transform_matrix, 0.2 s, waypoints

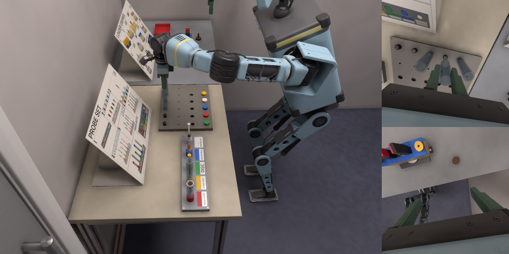R 380 -441 218, 0 0 -100, 0 -100 0, 110. L 619 125 108, 1 -1 -100, 1 -100 1, 24. Base. Camera 516 1237 935, -1 -71 -70, -100 2 0
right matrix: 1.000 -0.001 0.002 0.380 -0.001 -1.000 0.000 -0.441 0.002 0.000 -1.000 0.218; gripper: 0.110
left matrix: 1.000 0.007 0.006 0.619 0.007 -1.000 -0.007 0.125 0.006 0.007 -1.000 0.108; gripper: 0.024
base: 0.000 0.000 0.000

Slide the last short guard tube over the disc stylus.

left matrix: 1.000 0.016 0.007 0.616 0.016 -1.000 0.002 0.137 0.007 -0.002 -1.000 0.158; gripper: 0.000
